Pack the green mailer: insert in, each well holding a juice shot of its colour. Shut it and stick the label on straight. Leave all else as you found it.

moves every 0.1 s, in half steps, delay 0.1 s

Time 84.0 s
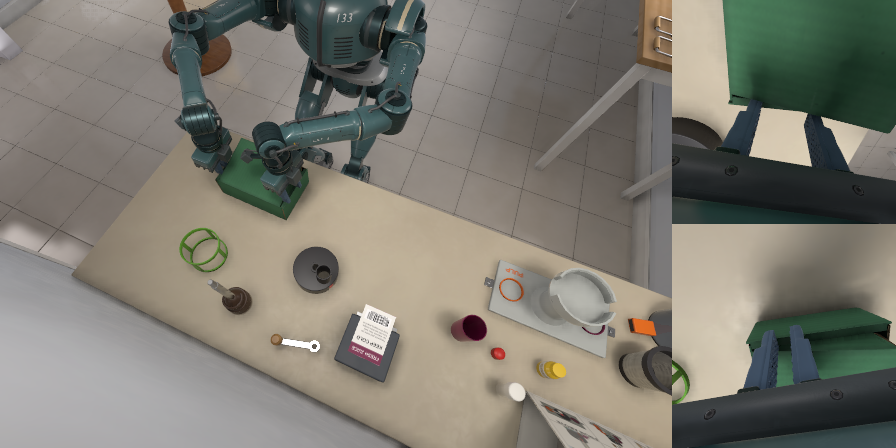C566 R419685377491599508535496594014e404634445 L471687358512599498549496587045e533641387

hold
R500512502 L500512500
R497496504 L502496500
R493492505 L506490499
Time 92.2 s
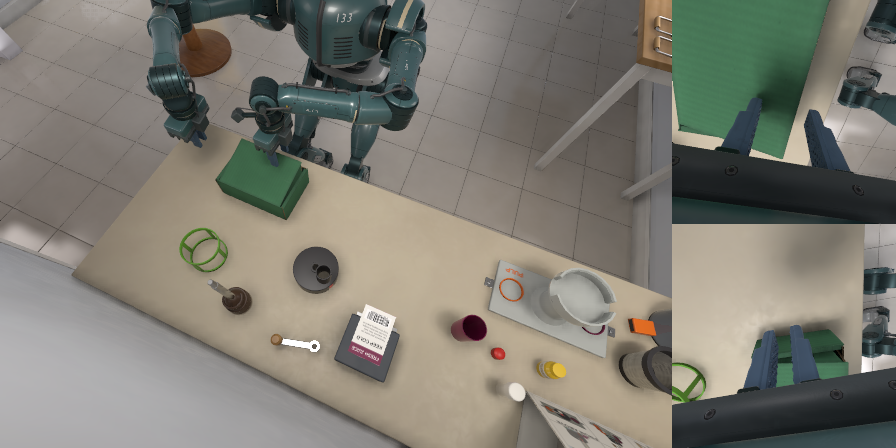C566 R409668387491599510535494594014e395625454 L462680382501600500543500590045e535636387

hold
hold
L500502500
L502506502
L502512502
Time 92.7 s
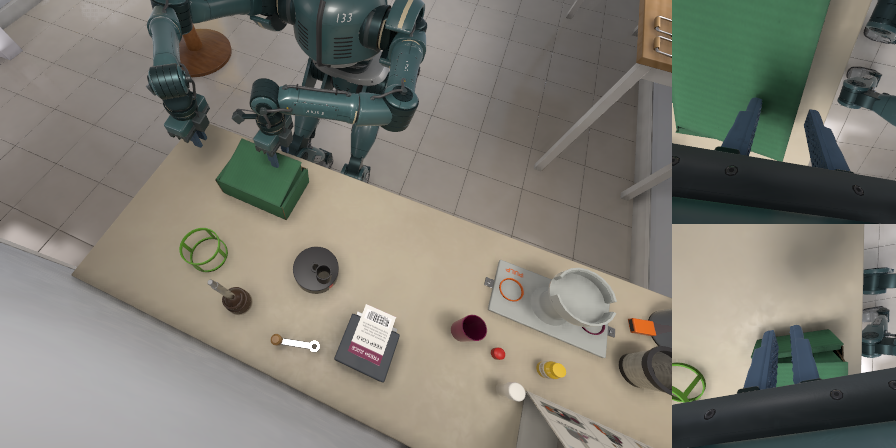C566 R409668387491599510535494594014e395625454 L462681382501600500543500590045e536637387

L502512502
L502516502500500500500
L502520502
L502524502
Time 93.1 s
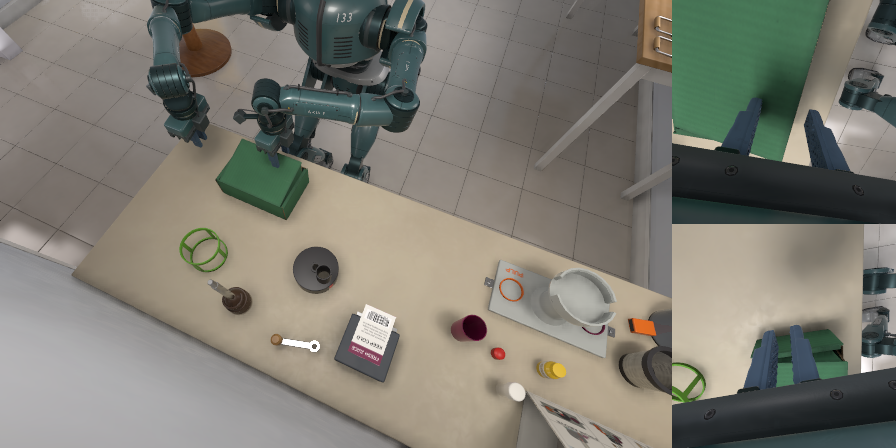C566 R409668387491599510535494594014e395625454 L462682383499600499543501590045e536637386

L502528502
L501532504
L501536504
L498502498500500500500
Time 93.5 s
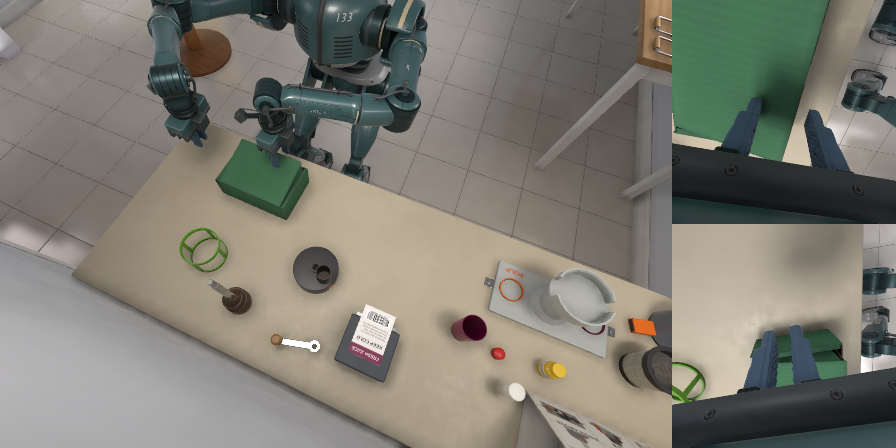C566 R409668388491599509535494594014e395625454 L462682383499600497542503590045e537638386

L500502500505500497500
hold
hold
hold
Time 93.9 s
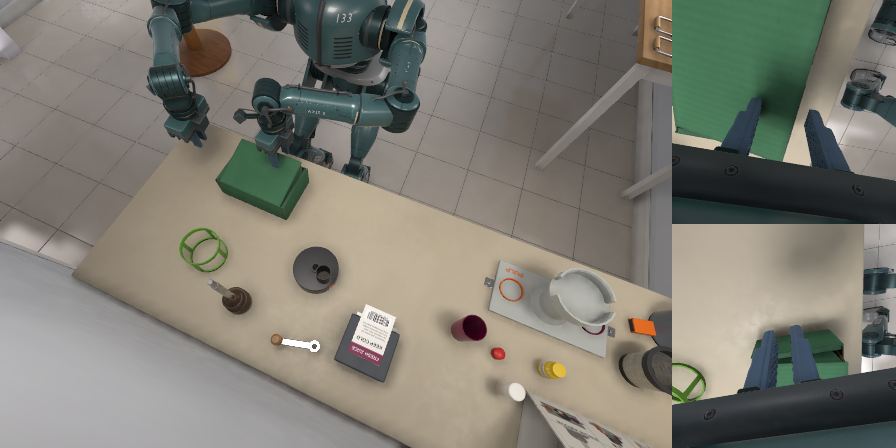C566 R409668387491599510535494594014e395625454 L462682382499600498542502591045e536637386

hold
R515506507494502489486 L506482503504500499460
R530510514486504477500 L513462498504500499460
R539510520481506470500 L525456486508500510460
R543510520482508468500 L539470477512500523500
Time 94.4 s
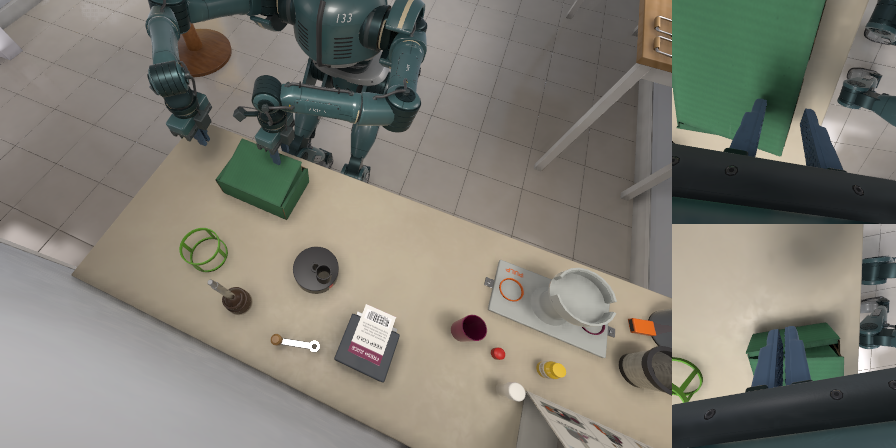C566 R413669389502600503536496593000e389628459 L463677382499600500542500591027e539636386

R545512519482508466500 L555488470517500530500
R543512520482506466500 L562500465518500534500
R539516518483506470500 L557508466518500532500
R534520513484504475500 L550514473517498528500
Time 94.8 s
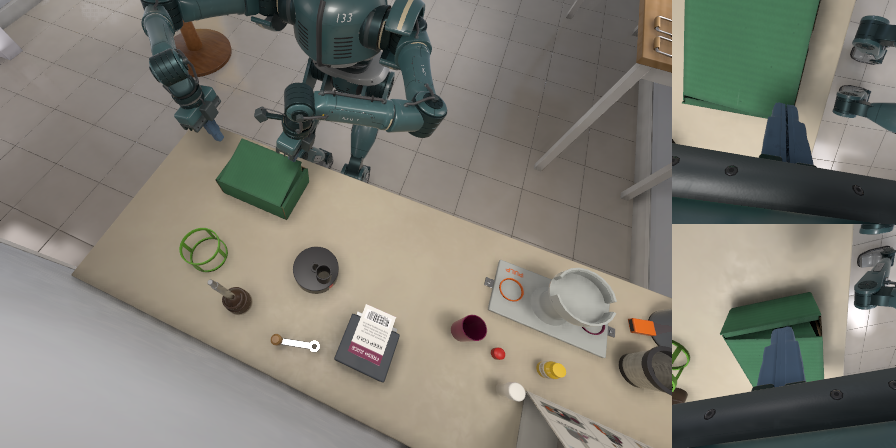C566 R422671394525596490540499592000e381634469 L475674376477597512542499591000e560643385

R526530505491502484500 L527528487509500516500e550524507
R516538501 L507540497503500507500
R511542498 L494542501
R507536497 L493536503
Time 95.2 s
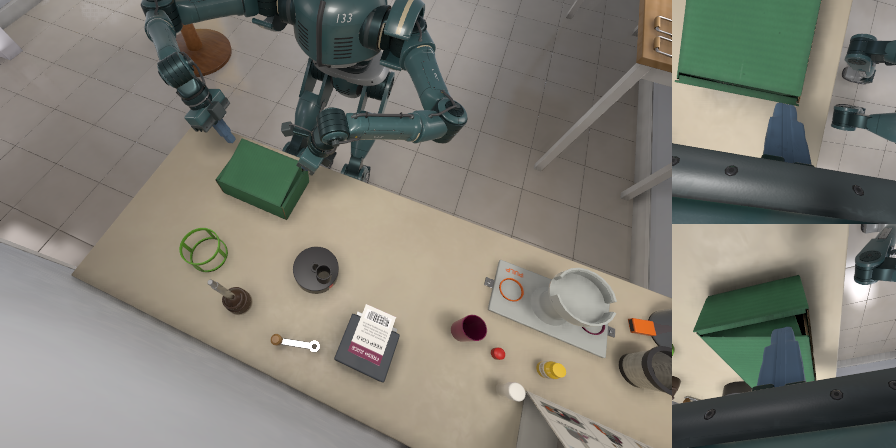C566 R427678394534593484542500591000e379639471 L480681373466593517542498591000e567648387

R504520499 L495520503
L498508502
hold
hold
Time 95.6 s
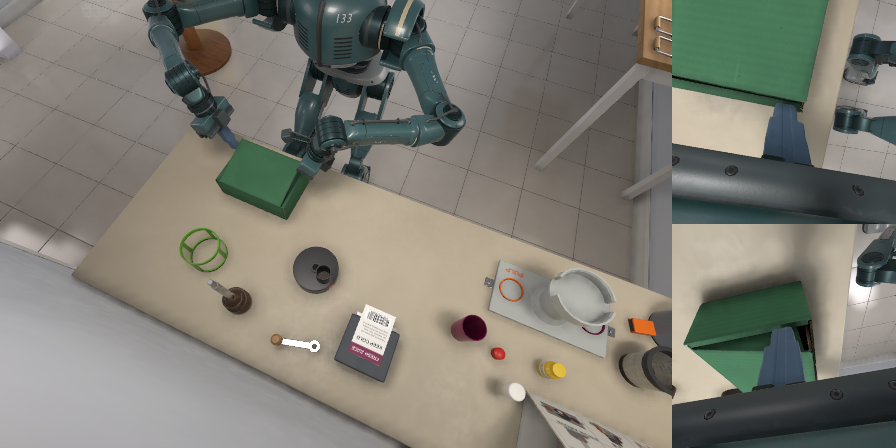C566 R428682394534593484542500591000e379640471 L479685374467593517542498591000e567649387

hold
R502500498 L500500502
L498500502
R505502497 L496500501
R507502497 L496500501
L496500501
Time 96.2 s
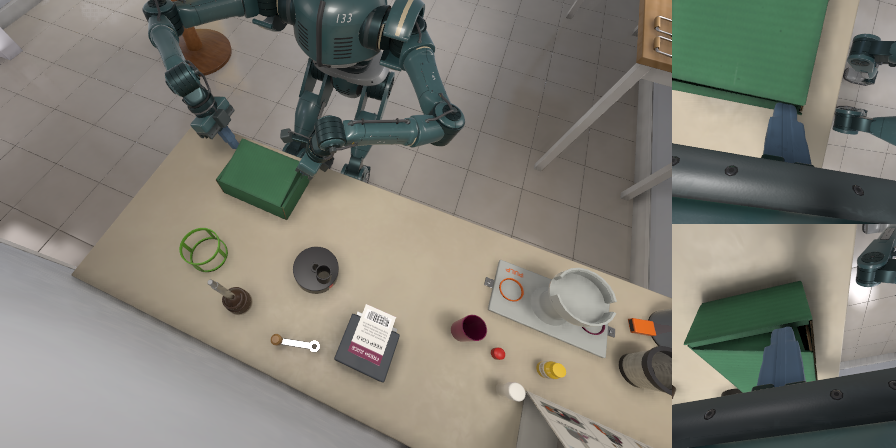C566 R428682394534593484542500591000e379640471 L478685374467593517542498591000e567649386

hold
hold
R506498499 L495498503
R505488497500500498500 L494488501500502502500
R503478493 L492478499497502504500
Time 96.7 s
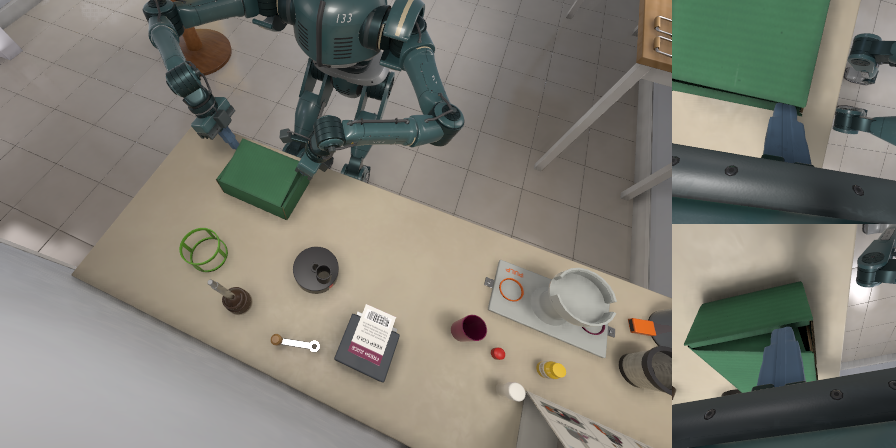C566 R428682394533593484542500591000e379640471 L478684374467593517542498591000e566649386

R502472490498500498500 L493472497
R500472490 L493472495
R500470488 L491472492
R500472488 L489474492
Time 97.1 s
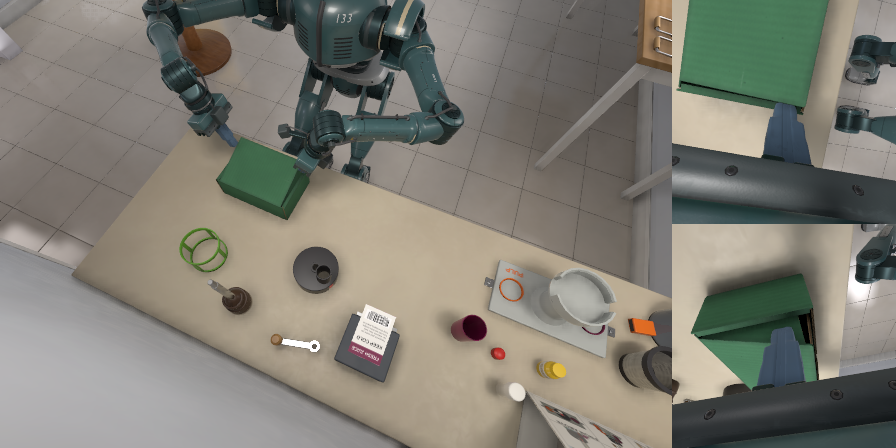C566 R428676392534593484542500591000e380638469 L477679372467593516542500591000e564646386

R499472486 L489474492
R499474486 L489474492
R497474483 L490474490
R497474483 L488476488
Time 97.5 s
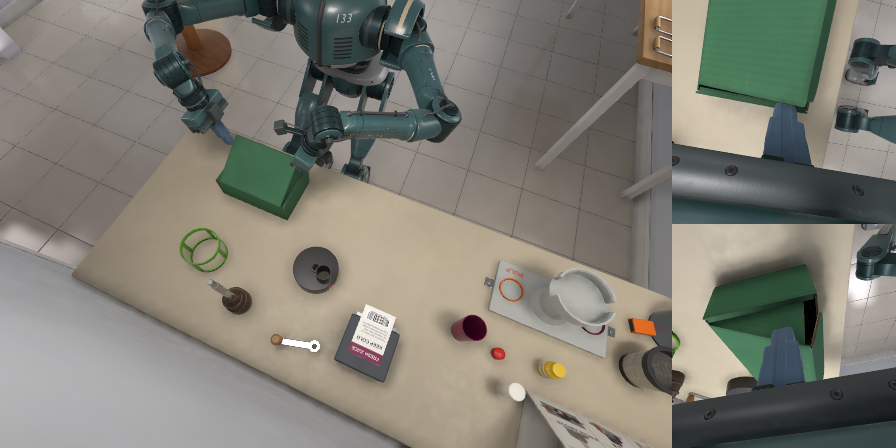C566 R427671390534593484542500591000e382635467 L476673370467593516542500591000e562644385

R497476481 L488478486
R495478481 L488478486
R494478478 L487480483
R496480479 L487482485
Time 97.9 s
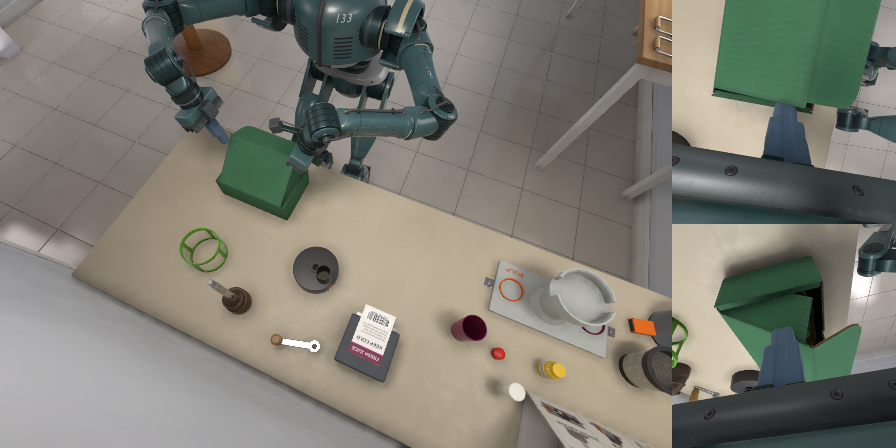C566 R425666386534593484542500591000e384633464 L474669367467593516543500590000e558641385

R499488486 L490488490
R501494494
hold
hold
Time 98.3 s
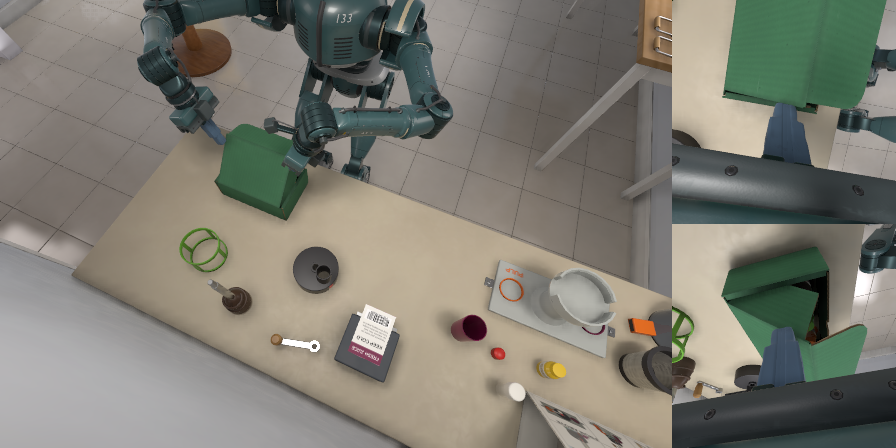C566 R425664384535592484542500591000e385633463 L473667365466593516543500590000e556641385

R489492506 L511490494
R475482512 L522482490
R466472516 L534472484
R464470516 L538470483
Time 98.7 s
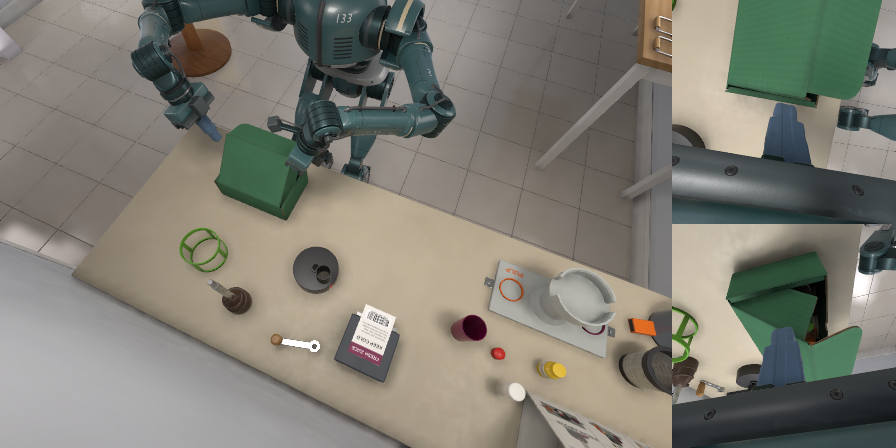C566 R421661386535592484542500591000e384632465 L477663363466593516543500590000e558639385

R469474514 L531474486
R478482510 L522482490
R489490506
hold
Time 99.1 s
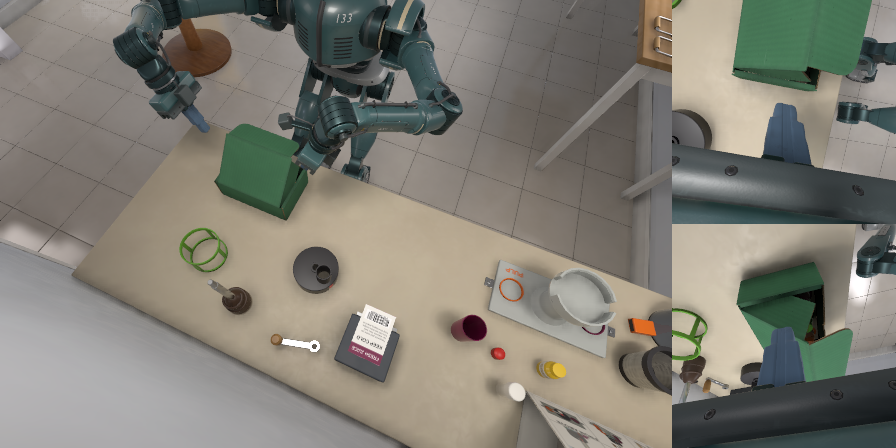C566 R416657388535592484542500591000e383630467 L482659361466593516543500590000e561638386

L500500500
hold
L500500500498500502530
L500504502490506510500
L501508506482514521500
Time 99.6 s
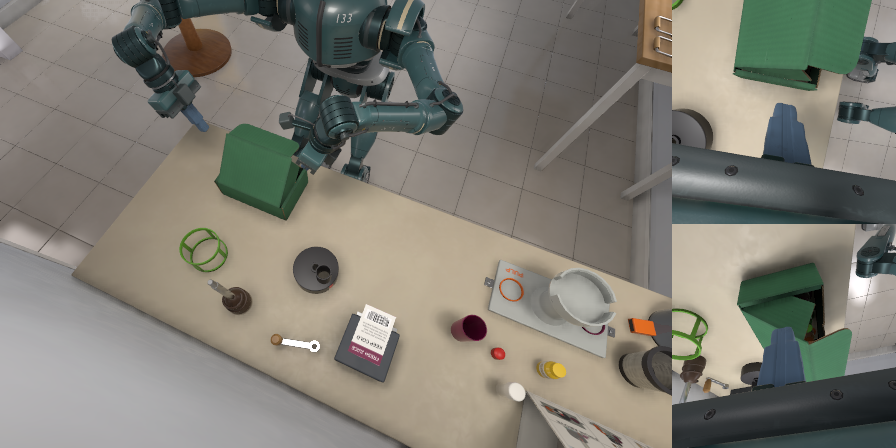C566 R416657388535592484542500591000e383630467 L482659361464592514544504590007e563639386

L502512509469524535500
L500512512461530544500e588540519
L501510514459532547500
L501510516456532549500
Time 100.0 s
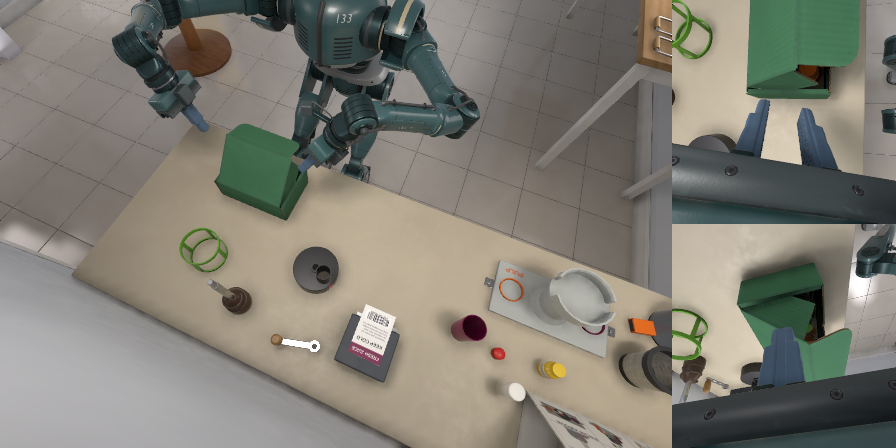C566 R416657388535592484542500591000e383630467 L482662363440580501554540574030e579647390

L501510516456532549500
L501510518456532549500
L502508521456532549500
L504506521456532549500
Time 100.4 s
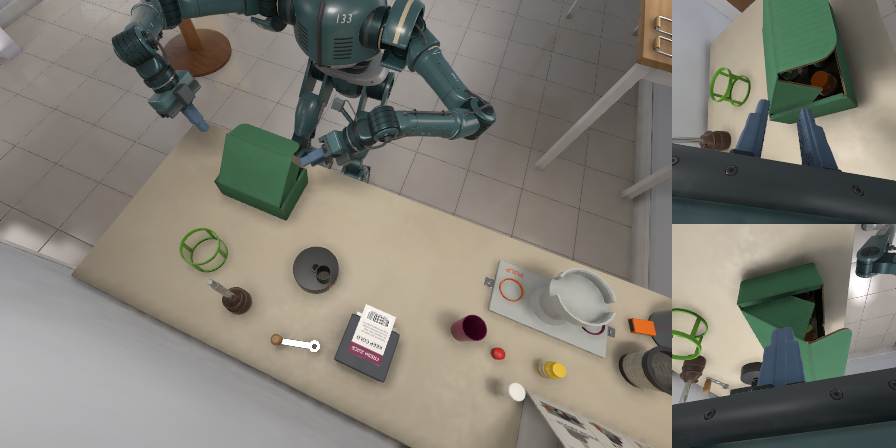C566 R416657388535592484542500591000e383630467 L482664368416554496547578542030e594657399

L504506521456534549500
L506508523456534549500
L506508523456532549500
L506508523456532549500
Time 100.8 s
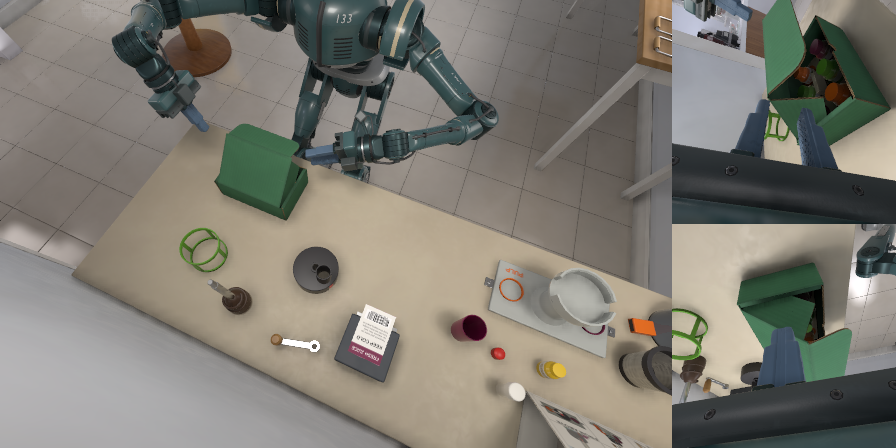C566 R416657388535592484542500591000e383630467 L483665373402521506521598505030e600670407

L504506521457530547500
L500504522461528544500
L486504522474518530500
L470506521485510513500
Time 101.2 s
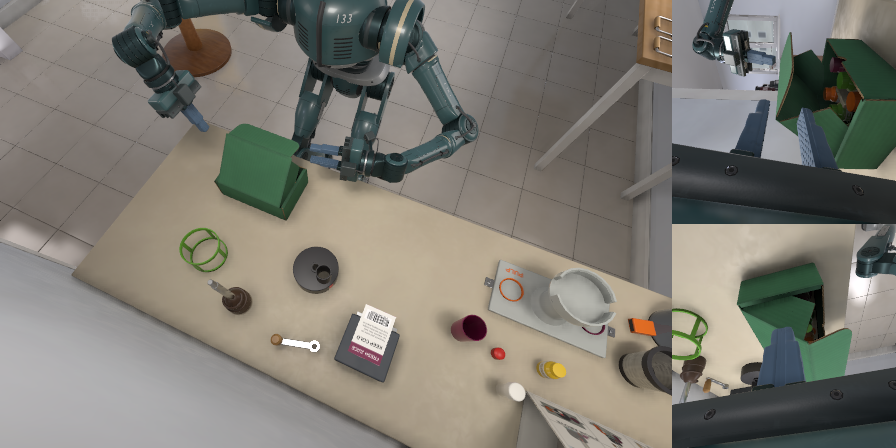C566 R416657388535592484542500591000e383630467 L483666377403496522491597478030e592686411

L457502520e471510490
L452498515e472502487
L455498514500500500500e474502487
L464500509e478504488
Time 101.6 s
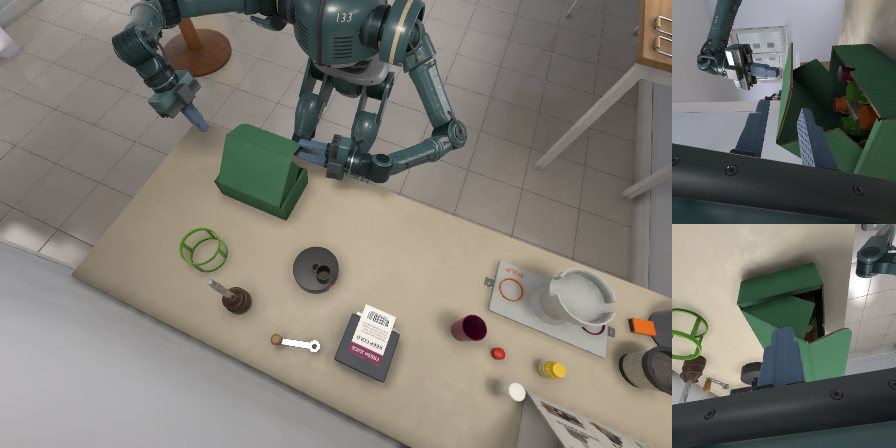C566 R416657388535592484542500591000e383630467 L473666381403495524489596475030e586688409

L479498504
hold
L500500500
hold
L500500500500500500496
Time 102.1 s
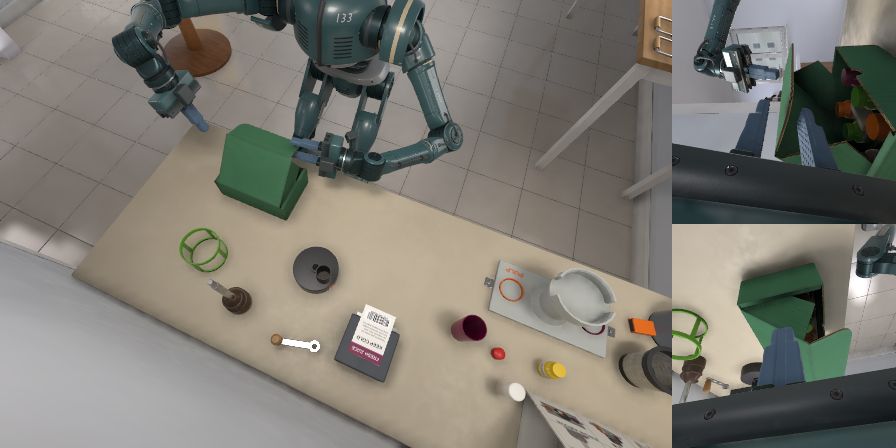C566 R416657388535592484542500591000e383630467 L471666381403495524489596475030e585688408

L500500500
hold
L500500500500500500496
hold
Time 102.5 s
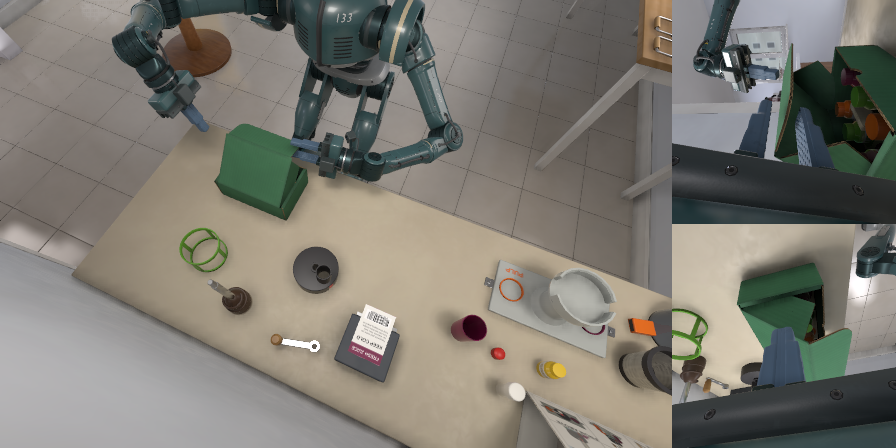C566 R416657388535592484542500591000e383630467 L471666381403495524489596475022e585688408

L500500500500500500496
hold
L500500500500500500496
hold
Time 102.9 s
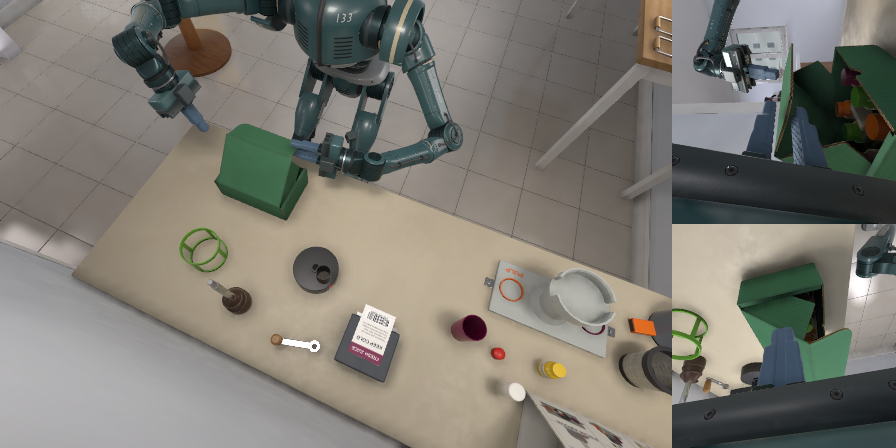C566 R416657388535592484542500591000e383630467 L471666381403495524489596475014e585688408

L500500500500500500496
hold
L500500500500500500497
hold
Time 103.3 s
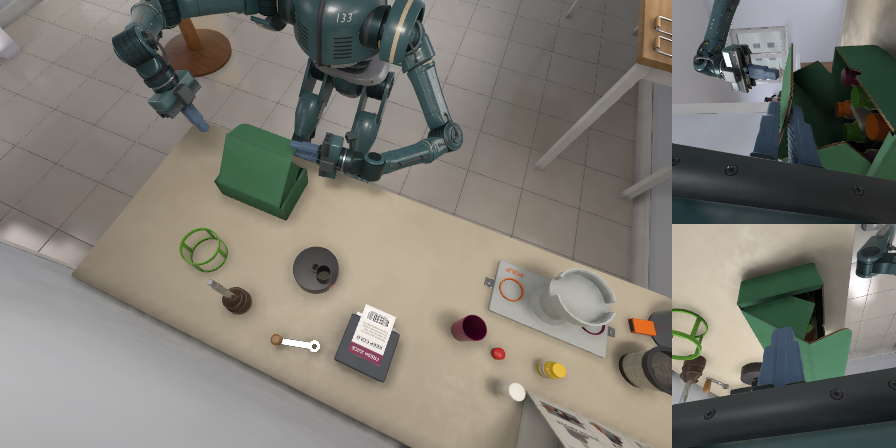C566 R416657388535592484542500591000e383630467 L471666381403495524489596475004e585688408

L500500500500500500497
hold
hold
L500498500502500500500
L496486491511500496500
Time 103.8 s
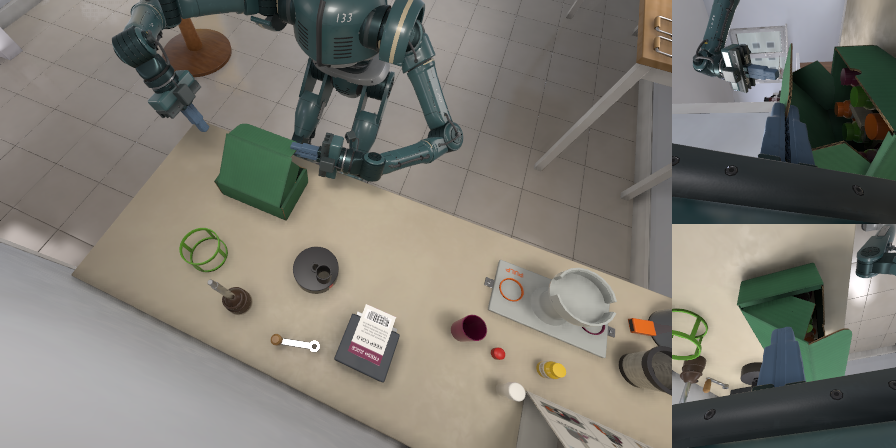C566 R416657388535592484542500591000e383630467 L471666381403495524489596475002e585688408

L492472480522500490506
L487464471529500487500
L486464469533500488500
L486464467533500486500
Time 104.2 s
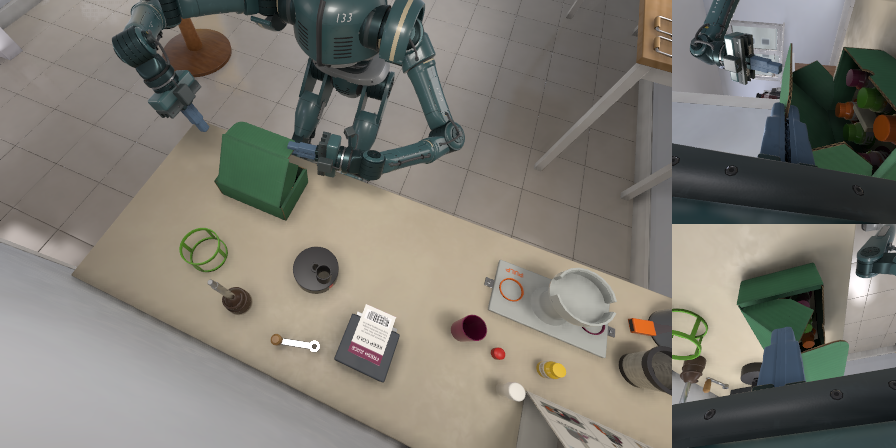C566 R416657388535592484542500591000e383630467 L469661377403498524496600492002e582682402

L484468464533500486500
L483470462533500486500
L483472460533500486500
L482476458533500486500
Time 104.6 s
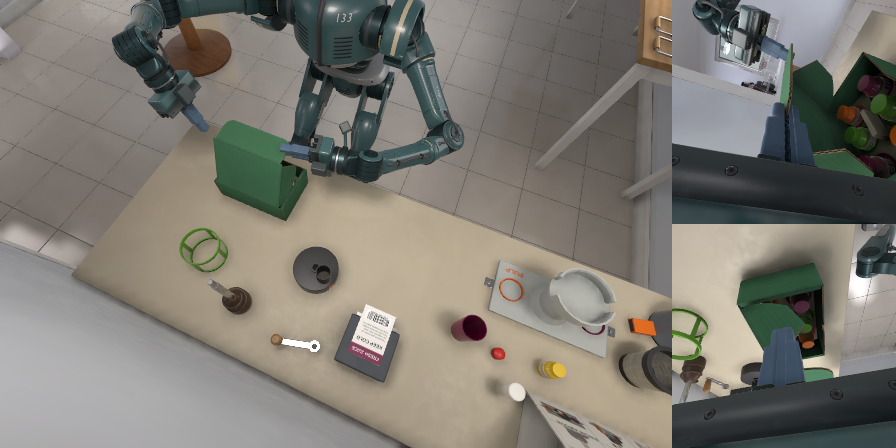C566 R416657388534592484542500591000e383630467 L465654369403503524507598516002e577674395

L480480457535498486500
L480484455535498486500e468464478
L480486455533498486500
L478492453534498484500
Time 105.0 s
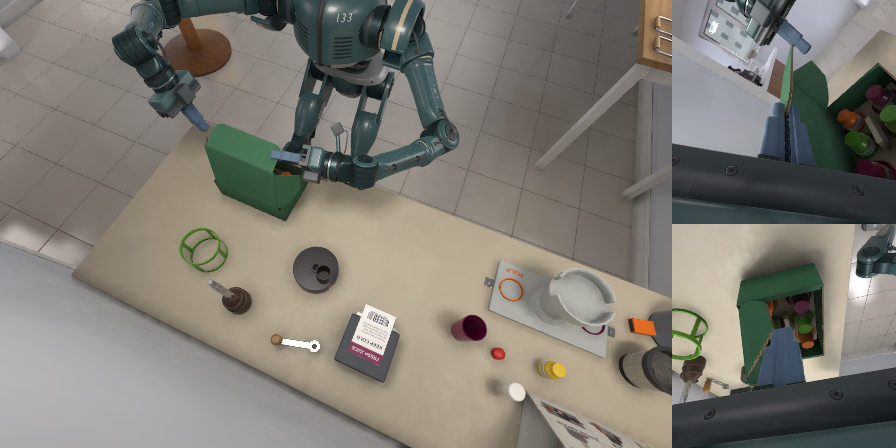C566 R416657389534592484542500591000e383630467 L461649360404507526517590540002e569667390

L479496451534498484500
L479502449536498484500
L479506451536498484500
L479512451536500484500
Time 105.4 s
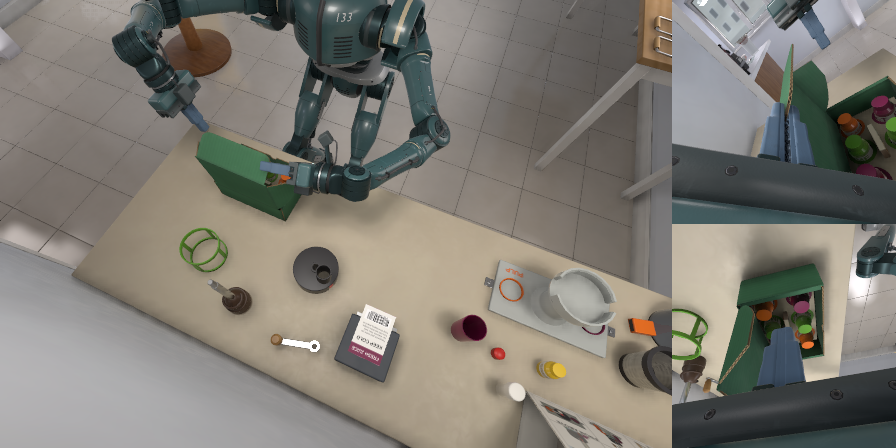C566 R416657389534592484542500591000e383630467 L457647350405511528526575561002e558660387

L480516454533500486500
L486516467525498488500
hold
L506510509493500503500
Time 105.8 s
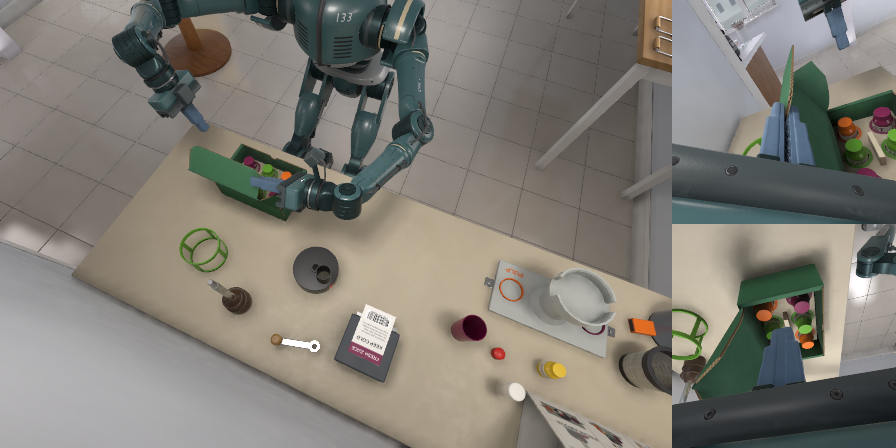C566 R416657389535592484542500591000e383630467 L453648342405513530532560574003e548655386

L516506532478500510500
L521504539473500511500
L518502536478500510500e552520506
L510504520487500506500
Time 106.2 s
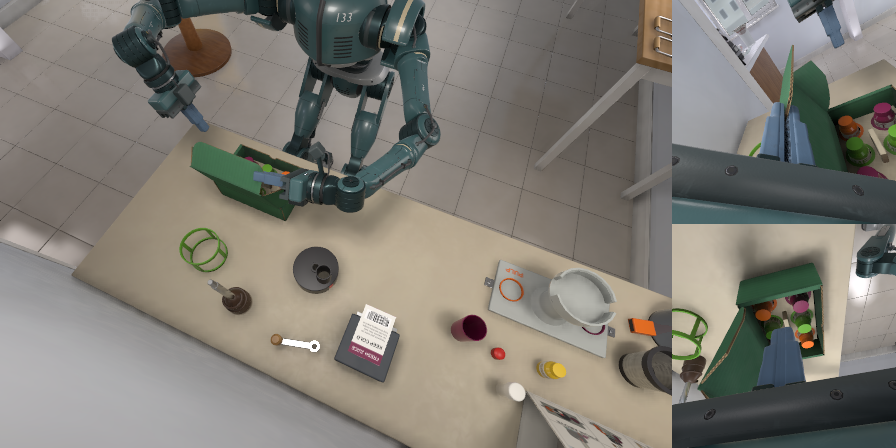C566 R416657389535592484542500591000e383630467 L456647348405511528527572564002e558660387

hold
hold
L502506500
L500500500
hold
